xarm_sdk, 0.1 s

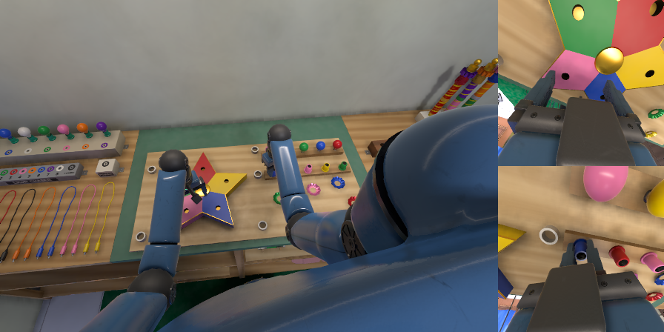R 491 -367 824, 0 0 -100, 0 -100 0, 23. L 514 -25 871, 0 0 -100, 0 -100 0, 94. Base. Camera 92 -34 1618, 49 -27 -83, -48 -88 0
right.set_servo_cartesian([491.3, -367.4, 823.5, -179.9, -0.1, 0.0])
right.set_gripper_position(209)
left.set_servo_cartesian([513.7, -25.1, 871.3, -180.0, 0.0, 0.0])
left.set_gripper_position(850)
base.move(0.0, 0.0, 0.0)

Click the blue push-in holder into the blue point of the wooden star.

right.set_servo_cartesian([491.5, -367.4, 823.0, -179.9, -0.2, -0.1])
right.set_gripper_position(121)
left.set_servo_cartesian([513.9, -25.1, 871.0, -180.0, 0.0, 0.0])
base.move(0.0, -0.1, 0.0)
